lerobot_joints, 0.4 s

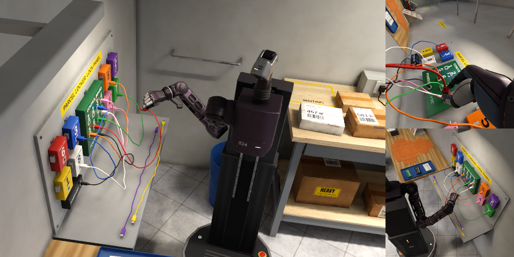R joints -38 0 120 121 101 -69 -67, -12 -519 1112, 36 -68 -64, 78 -16 60, 3, tips 13 28 104, 13 49 105, 6 38 52, -9 36 47, -18 35 43. Torso joints 740. Base. Camera 1429 54 2152, -79 -18 -59, -28 96 8
{"j1.pos": -37.6, "j2.pos": -0.1, "j3.pos": 119.8, "j4.pos": 121.4, "j5.pos": 101.4, "j6.pos": -69.1, "j7.pos": -67.2, "grip.pos": 4, "thumb_x.pos": 12.9, "thumb_y.pos": 27.8, "thumb_z.pos": 103.9, "index_x.pos": 13.3, "index_y.pos": 48.9, "index_z.pos": 104.9, "middle_x.pos": 5.7, "middle_y.pos": 38.1, "middle_z.pos": 52.4, "ring_x.pos": -8.8, "ring_y.pos": 35.6, "ring_z.pos": 47.0, "little_x.pos": -18.2, "little_y.pos": 35.0, "little_z.pos": 42.8, "t1.pos": 740.5, "forward.pos": 0.0, "left.pos": 0.0, "turn_left.pos": 0.0}

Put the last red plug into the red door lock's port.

{"j1.pos": -30.7, "j2.pos": 4.5, "j3.pos": 111.6, "j4.pos": 129.1, "j5.pos": 100.7, "j6.pos": -65.0, "j7.pos": -53.6, "grip.pos": 0, "thumb_x.pos": 14.0, "thumb_y.pos": 37.4, "thumb_z.pos": 101.0, "index_x.pos": 15.2, "index_y.pos": 40.2, "index_z.pos": 101.5, "middle_x.pos": 5.7, "middle_y.pos": 38.1, "middle_z.pos": 52.3, "ring_x.pos": -8.9, "ring_y.pos": 35.8, "ring_z.pos": 46.8, "little_x.pos": -17.6, "little_y.pos": 34.1, "little_z.pos": 43.4, "t1.pos": 740.2, "forward.pos": 0.0, "left.pos": 0.0, "turn_left.pos": 0.0}
